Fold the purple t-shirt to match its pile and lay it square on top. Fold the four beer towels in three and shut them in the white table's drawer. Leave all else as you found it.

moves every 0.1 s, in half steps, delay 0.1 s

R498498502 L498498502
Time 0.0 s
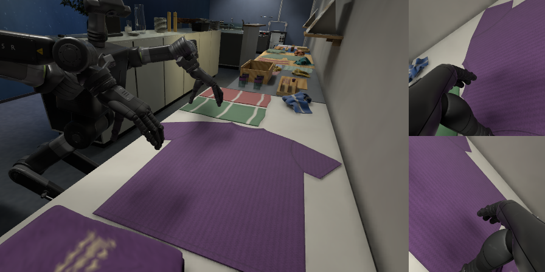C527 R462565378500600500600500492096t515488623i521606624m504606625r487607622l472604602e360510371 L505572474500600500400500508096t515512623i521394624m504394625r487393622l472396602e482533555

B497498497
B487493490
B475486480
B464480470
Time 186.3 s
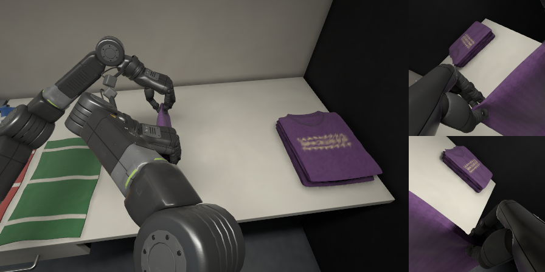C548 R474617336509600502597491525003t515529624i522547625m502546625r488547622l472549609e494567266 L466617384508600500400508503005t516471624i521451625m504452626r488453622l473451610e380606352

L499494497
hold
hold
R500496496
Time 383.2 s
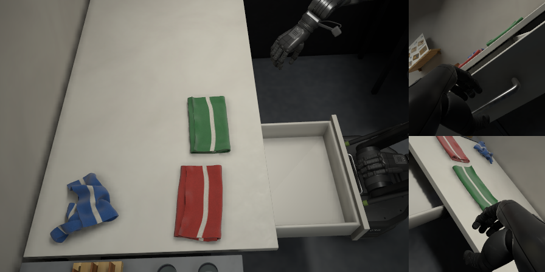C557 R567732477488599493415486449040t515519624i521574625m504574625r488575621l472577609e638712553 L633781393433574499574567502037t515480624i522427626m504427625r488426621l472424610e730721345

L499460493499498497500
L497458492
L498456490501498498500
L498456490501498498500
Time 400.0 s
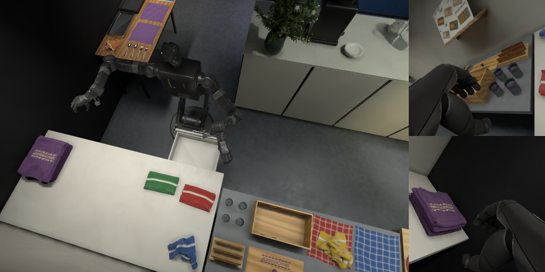C569 R262826428457588480421453461051t515514624i521580625m504580625r488581621l472583609e305815525 L514839339511592462477540589052t514486624i521419626m504420625r488419621l472417610e541855426

R553534426505476493500 L425536489508516503500
R557534426505476493500 L425536489508516501500
R561536428505476491500 L425538491508516501500
R563536429507478491500 L424538493508516501500
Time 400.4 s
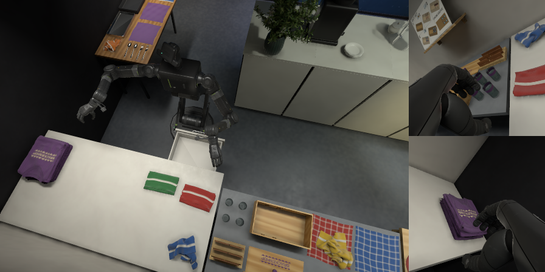C569 R274833413467591476427459446051t515514624i521580625m504580625r488581621l472583609e304827512 L497846336506594466487534593052t514486624i521419626m504420625r488419621l472417610e533858422

R564538431507478491500 L426536495508514503500e465510486
R564540433507478493500 L426536495508514501500
R566542435507478493500 L426538497508514501500
R568542437507480493500 L424536499508514501500
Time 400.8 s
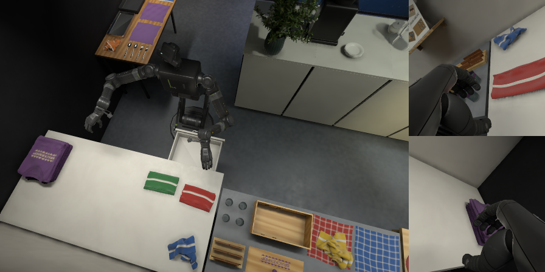C569 R287842398477594477434467432051t515514624i521580625m504580625r488581621l472583609e306835499 L481855334502596472497528596052t514486624i521419626m504420625r488419621l472417610e525860418

R567540443507480493500 L427534502508512501500
R569540446509480493500 L427536504508510501500
R568540447509482495500 L429536506506510501500
R568540451507484495500 L429536508506510501500
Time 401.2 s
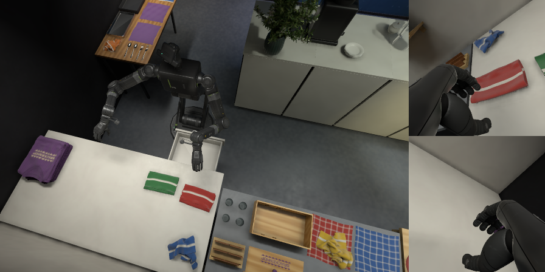C569 R301851385485597480444475421051t515514624i521580625m504580625r488581621l472583609e310841487 L465863334499598478505522597052t514486624i521419626m504420625r488419621l472417610e515862416

R568542455507484495500 L428534510508510499500
R570544456507484495500 L428534510508510499500
R568544455506484497500 L428534510506508499500
R569544458506486497500 L428536510506508501500
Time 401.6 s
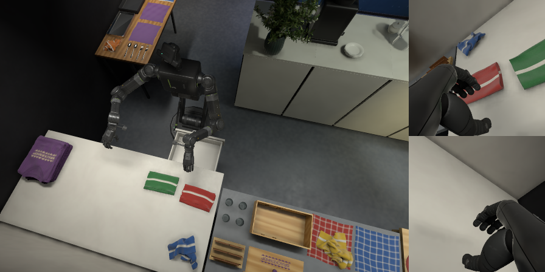C569 R316861375491598484452481414051t515514624i521580625m504580625r488581621l472583609e315846477 L449871336499599483512517598052t514486624i521419626m504420625r488419621l472417610e505864414

R571546458508486497500 L426536510508508501500
R571548460508486497500 L428536512508508499500
R573550460506486497500 L428536512506508499500
R573552462506488497500e537514460 L426536514506508499500e450494498
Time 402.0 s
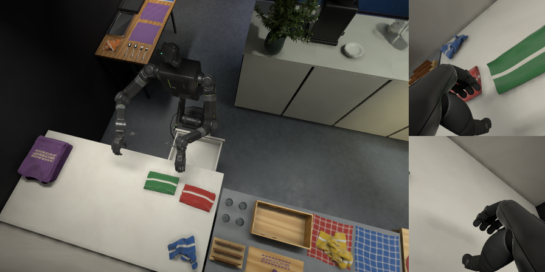C569 R330871366495599489461488409051t515514624i521580625m504580625r488581621l472583609e323850467 L434879338498599489518511598052t514486624i521419626m504420625r488419621l472417610e494865414

R573550464506490497500 L428534514506506499500
R574550466506490497500 L428536516508506499500
R570550470506490497500 L434534517506506499500
R561544475506492499500 L442526515504504498500
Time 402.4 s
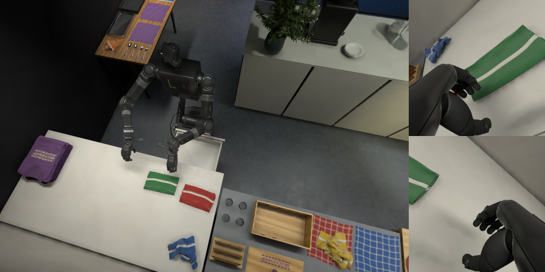C569 R345883359498600494469494405051t515514624i521580625m504580625r488581621l472583609e331854459 L418887340499600495523505597052t514486624i521419626m504420625r488419621l472417610e483864414

R548532483504494498500 L456520513504504500500
R536522488502494500500 L469516510504502500500
R525514495 L481510508
hold
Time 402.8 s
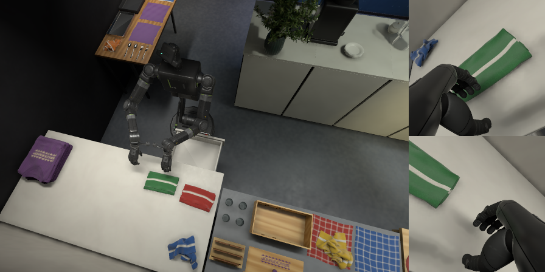C569 R355891355499600498474497404051t515514624i521580625m504580625r488581621l472583609e338856454 L408892343500600498526502597052t514486624i521419626m504420625r488419621l472417610e475863415

hold
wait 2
R502498500 L502498500
B501501500
B505508500
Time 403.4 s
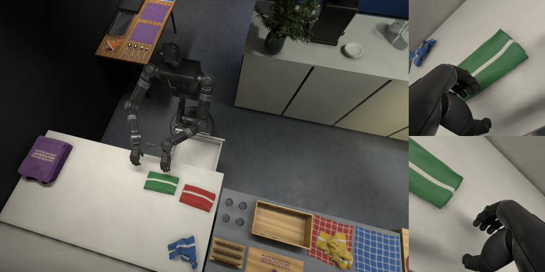C569 R357892354499600498474497403051t515514624i521580625m504580625r488581621l472583609e339856454 L406893343500600498525502597052t514486624i521419626m504420625r488419621l472417610e474863415

B513520499
B522532498
R511498493502500500500 B527539499
B528541499
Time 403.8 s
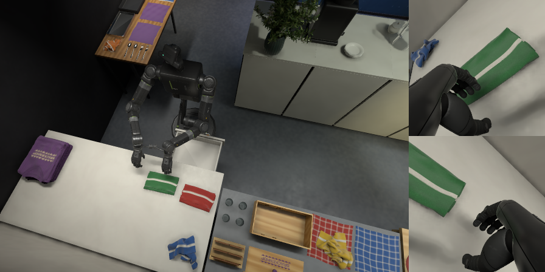C569 R362891348499600497474497404051t515514624i521580625m504580625r488581621l472583609e346856446 L412892337500600498526502597052t514486624i521419626m504420625r488419621l472417610e480863408

B525536499
B518526499
B508511499
hold
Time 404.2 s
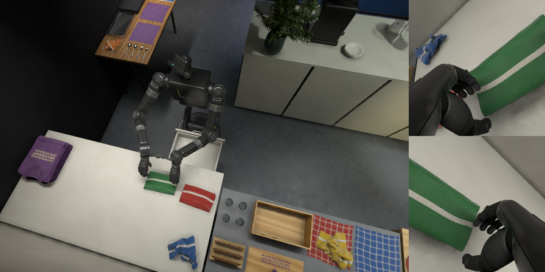C569 R376892332499600499474498404051t515514624i521580625m504580625r488581621l472583609e357856432 L425893320499600499526501597052t514486624i521419626m504420625r488419621l472417610e492863393

hold
hold
hold
hold
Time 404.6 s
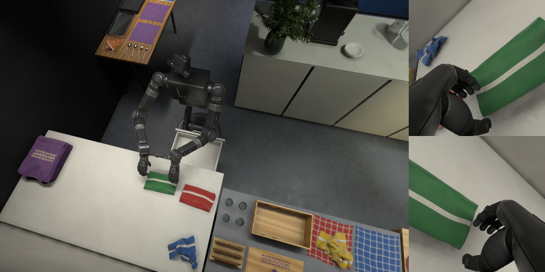C569 R374891334500600498473498404051t515514624i521580625m504580625r488581621l472583609e357856433 L423892322500600498526502596052t514486624i521419626m504420625r488419621l472417610e492863393

R504498498
hold
hold
hold
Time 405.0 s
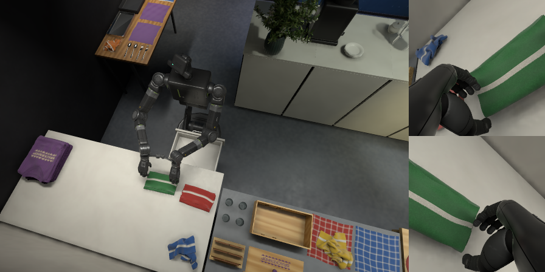C569 R375892333499600498473498404051t515514624i521580625m504580625r488581621l472583609e358856432 L424893321500600498526502597052t514486624i521419626m504420625r488419621l472417610e492863393

hold
R504502500t500506500i500495500m500496500r500496500l500495500 L502502500t501495500i500504500m500505500r500504500l500503500
R506506499498500502500m500495500r500495500l500494500 L500504498498500502500t501494500i500505500r500505500
R506512499496500502500t500506500i500495500r500495500l500494500 L500510498496500502500i500505500m500505500l500503500
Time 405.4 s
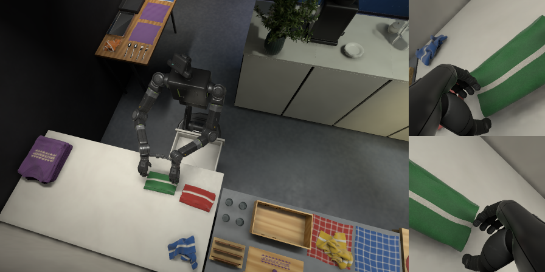C569 R375892333499600498473498404050t515515624i521579625m504580625r488580621l472582609e358856432 L424893321500600498526502597050t515486624i521420626m504421625r488420621l472418610e492863393

R506516499494498501500t500501500i500499500m500501500r500496500 L500516498494500501500t500499500i500501500m500501500r500504500l500505500
R506522499494498501500t500507499i500496499m500499500 L500520496494500501500t500493499i500505499m500502499
R506526499t500501500i500498500m500498500 L500524496496500504500t500499500i500503500m500502500l500500499
R506530499498500502500t500505500i500497500m500498500 L500526498t500496500i500504500m500502500l500501500
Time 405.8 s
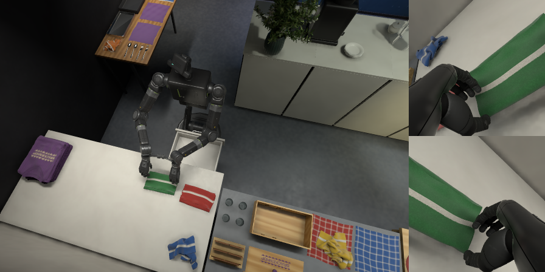C569 R375896332498600495474494404040t515520624i521574625m504577625r488574621l472576609e358859433 L424897320499600495526505596040t515480624i521425626m504425625r488426621l472424610e492865394

R504530498t501511498i500493499m500496499 L502528498498500500500t501490498i500506499m500504499
R504526500t500498500i500501500m500499500 L502524500t500501500i501499500m500500501
R502520500 L502518502m500499500
R502514502 L502514502
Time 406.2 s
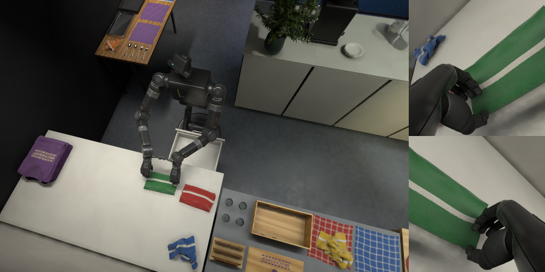C569 R376902332498600494474493404027t516528623i521569625m504573625r488574621l472576609e360861434 L423902319499600494526507596028t516473623i521431625m504429625r488426621l473424610e492866395

R502510502 L502510500i500499500
hold
R502500500
hold
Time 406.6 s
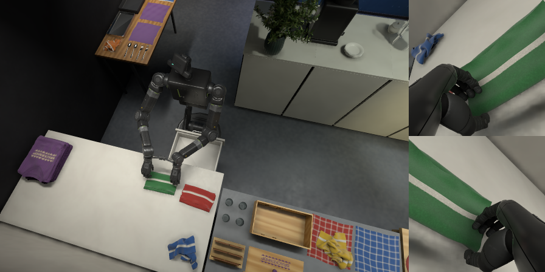C569 R376905332498600494474493404037t515521624i521573625m504573625r488574621l472576609e360862434 L423905319499600493526507596037t515479624i521427625m504427625r488426621l473424610e492867396

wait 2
L502498502
R502496502
R504496504 L504496504
R504496504
hold
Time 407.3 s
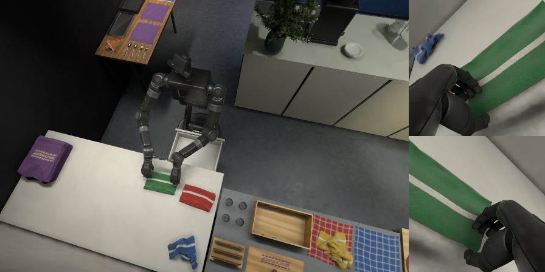C569 R376905332498600494474493404037t515521624i521573625m504573625r488574621l472576609e360862434 L424905320498600493526507596037t515479624i521427625m504427625r488426621l473424610e492867396

L502498502
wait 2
R502498502
R502500502 L502500502
R502502502 L502504502
R502504502 L502506500
R502504500 L502504500
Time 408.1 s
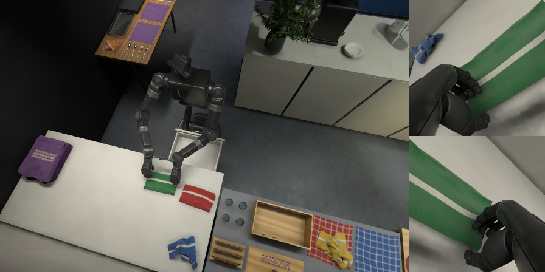C569 R376905332498600494474493404038t515521624i521573625m504573625r488574621l472576609e360862435 L424906320498600493526507596037t515479624i521427625m504427625r488426621l473424610e493867396

R502504500 L502504500
R502504500
R502504502 L502504502
Lm500500501
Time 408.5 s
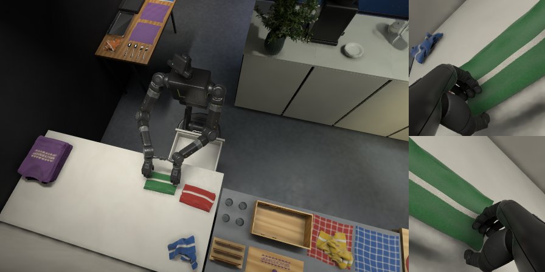C569 R376906332498600494474493404037t515521624i521573625m504573625r488574621l472576609e361863435 L424906320498600493526507596037t515479624i521427625m504427625r488426621l473424610e492867396

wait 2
Ri501500500m500499500
R502502500m500499500
Rm500499501 L502504502
R502502500 Li499499500
R502504502
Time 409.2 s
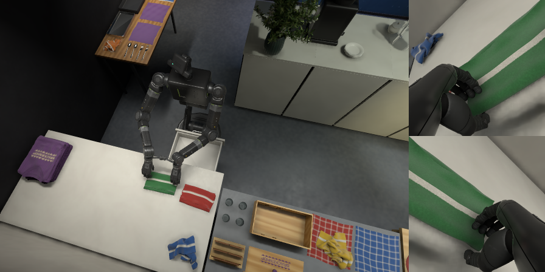C569 R376907332498600493474493404037t515521624i521573625m504573625r488574621l472576609e361863435 L423906320498600493526507596037t515479624i521427625m504427625r488426621l473424610e492868397

hold
L502504500
Ri500500501m499501500
hold
Li501499501
Ri500501500
Rt500501500i500497500m500499500r500499500l500498500 Lt500499500i501500500m500501500r500501500
Rt500504500i500493499m500495500r500495500l500494500 Lt500496500i500506500m500505500r500504500l500504500
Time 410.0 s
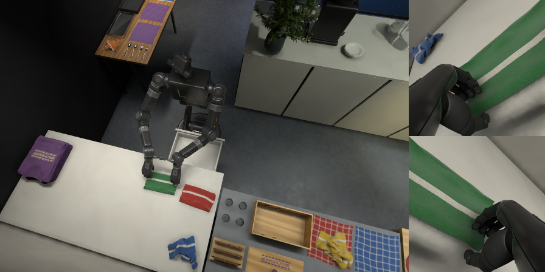C569 R376907332498600493474493404037t515521624i521572626m504573625r488574621l472576609e361863435 L423907320498600493526507596037t515479624i521427626m504427625r488426621l473424610e492867396

Ri500494500 Lr500504500
Rt500504500i500493499m500495500r500495500l501494500 Lt500496500m500505500r500504500l500504500
Rt500503500i500494500m500496500r500495500l501495500 L504504504t500497500i500507499m500505500r500504500l500504500
Rt500503500i500494500m500496500r500495500l500495500 Lt500497500m500505500r500504500l500505500
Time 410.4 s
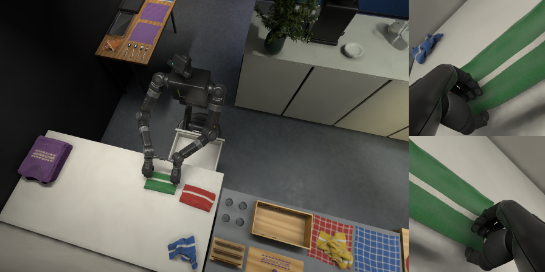C569 R376907331498600493474492404027t515525624i521567625m504567625r488568621l472569609e361863435 L423906319498600493526508596028t515475624i521432626m504432625r488431621l473429610e492867396

Rt500504500i500495500m500496500r500495500l500495500 Lt500497500i500506500m500505500r500504500l500505500
Rt500504500i500494499m500496500r500495500l500495500 L504506502t500497500i500505500m500505500r500504500l500506500
Rt500504500i500493499m500496500r500495500l500495500 Lt500497500i500505500m500505500r500504500l500506500
Rt500504500m500496500r500495500l500495500 Lt499496500i500506499m500505500r500504500l500506500
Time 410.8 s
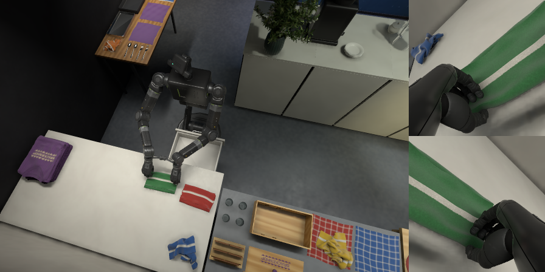C569 R376907332498600493474492404018t515529624i521562626m504562625r488562622l472562609e361863435 L423906319498600493526508596019t516472624i521438626m504438625r488436621l473435610e492868396

Rt500504500i500495500m500496501r500495500l500495500 Lt499496500i500506500m500505500r500504500l500506500
R502506502t500505500i500495500m500496501r500495500l500495500 Lt499496500i500505500m500505500r499504500l500506500
Rt500505500i500494500m500496500r500495500l500495500 Lt500496500i500506500m500505500r499504500l500506500
Rt500506500i500493500m500494500r500495500l500495500 Lt500495500i500507499m500505500r500504500l500506500
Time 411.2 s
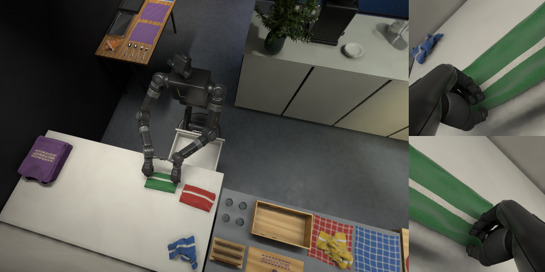C569 R376907331498600493474492404012t515532625i521558626m504558626r488555622l472556609e361863435 L423906319498600493526508596012t515469625i521443626m504442625r487441621l473443610e492867396

R502506504t500507500i500492499m500494500r500495500l500495500 Lt500494500i500508499m500506500r500505500l500506499
Rt500509499i500497498m500494499r500495500l500495500 Lt500497499i500505499m500506499r500505500l500505499
Rt501515496i500489497m501495498r500495500 Lt501485496i499510497m500505498r500509500
Rt502529489i499482493m501491496 L504508504t502471489i498516493m501508495
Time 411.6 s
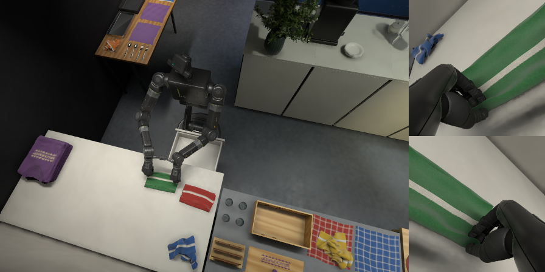C569 R377906331498600493474492404008t515532626i521554626m504556626r488549622l472550609e361863434 L423906319498600493526508596009t516470625i521446627m504446626r487447622l472450609e492867396

R500506504t504540480i498476489m501488494 Lt504460482i498522490m501511494
Rt503539481i495478490m500489495 Lt504461482
L504506502i499522490
R500504502t504538481 Li499523489
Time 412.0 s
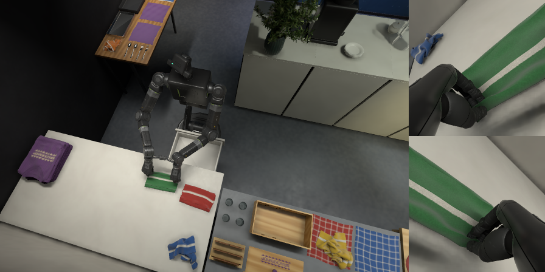C569 R377906332498600493475493404000t516536625i522550626m503553625r488547622l472549609e361863434 L423906320498600493526507596004t515466625i520446626m503447625r487452622l472451609e492867396

Li499524489m501511495
Rm502490496 Lt504462482i498524489
hold
L504506500i498524489m502511495
R500506502m501490495 Lt504462481m502512495
hold
Lt504461481i497524489
R500504502 L502504502
hold
Lm501512494
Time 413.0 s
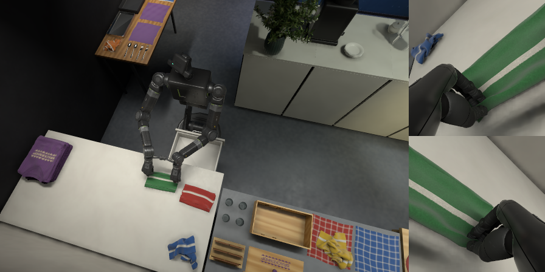C569 R377906332498600493474493404000t516536625i522550626m504552625r488547622l472549609e361863434 L423906320498600493526507596004t516466625i522447626m504447626r487452622l472451609e492867396

L504506502
hold
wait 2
R502500504 L502500502
R501494506498500500500 L502494502500500500500
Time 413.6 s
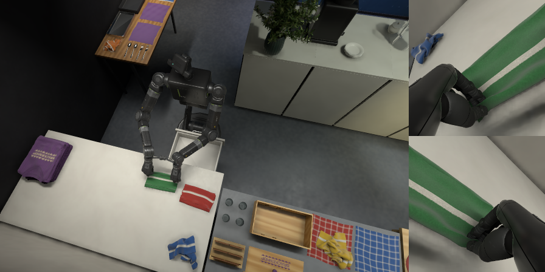C569 R377906332498600493474493404000t516536625i522550626m504552625r488547622l472549609e361863434 L424906320498600493526507596004t516466625i522447626m506448626r487452622l472451609e492867396

R501484506 L504486504498500502500
R501476508496502500500 L505478507
R503466510496502502500 L505468509496498502500
R506460515494500501500 L505462511496500502500
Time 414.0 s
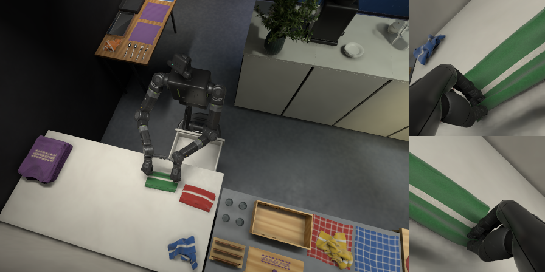C569 R376903333498600491474491404000t516536625i522550626m504552625r488547622l472549609e360863436 L424903320498600492526508596003t516466625i522447626m506448626r487453622l472451609e493868396

R508452517494500501500 L507456513494500501500
R508450519494500501500 L508450515494500503500
R510446521492500501500 L510446519494500503500
R511446523492500503500 L511446523494500501500
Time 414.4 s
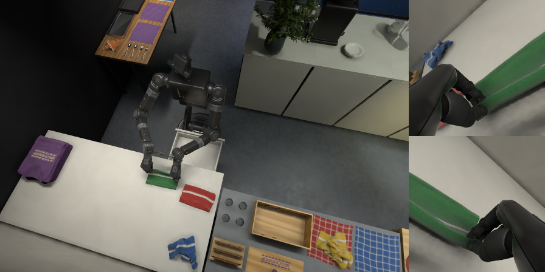C569 R378894336497599487474486404000t516536625i522550626m504552625r488547622l472549609e357862438 L425894323496599487526513596003t516466625i522447626m506447626r487453622l472451609e496869397

R513446528494500503500 L513448528492500501500
R515450528494500501500 L515452530492500501500
R517458530494500501500 L517460530494500501500
R521466531494500501500 L519464530496500502500e522502499
